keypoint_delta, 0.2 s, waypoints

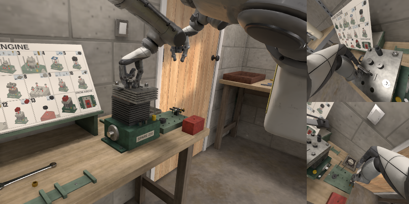R 118 70 931, 0 100 0, -72 0 69, 12, tips 15 30 134, 16 70 136, 7 47 81, -11 44 71. L -77 167 749, 1 100 1, 98 -1 17, 5, tips 16 -36 133, 17 -66 135, 7 -47 76, -11 -44 67. Base. Camera 422, 2 29 96, 100 -6 0

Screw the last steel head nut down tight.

R499500499497499504504499497t500500500i500500500m500500500r500500499 L500500501495500498504500499t500490497i501509497m500500497r500499498 B500500500
